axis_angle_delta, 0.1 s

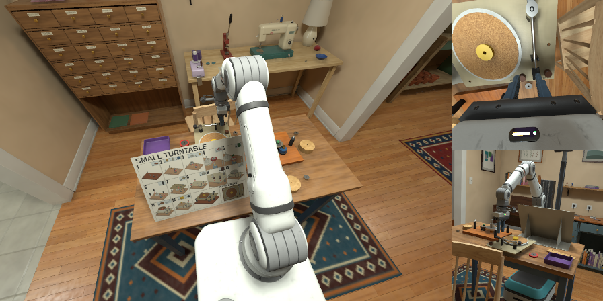R 704 32 916, 1 0 -100, 100 -3 1, 33. Base. Head -11 51. Camera -2 136 1546, 61 -11 -78, -18 -98 0

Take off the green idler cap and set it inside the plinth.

position: -2.9 -4.7 0.8; rotation: 0.00 0.00 -1.00 3.0
base: 0.0 0.0 0.0
